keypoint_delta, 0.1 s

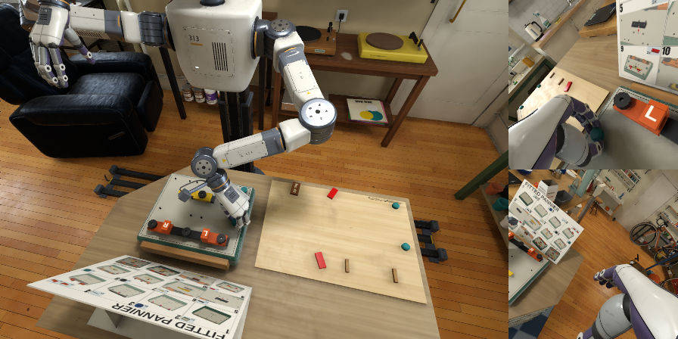R -468 321 591, 0 100 0, -21 0 -98, 96, tips 15 -12 123, 21 106 124, 4 106 125, -13 107 122, -28 104 102. L -68 689 342, -3 100 -1, -80 -1 60, 16, tips 14 -32 124, 24 -64 125, 6 -63 124, -10 -43 55, -22 -42 51. Base. Camera 772, 0 78 62, 100 1 0

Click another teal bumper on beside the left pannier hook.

R500500500 L500501500495500504505500496t500504500i500496500m500496500r500500500l500500500 B500500500
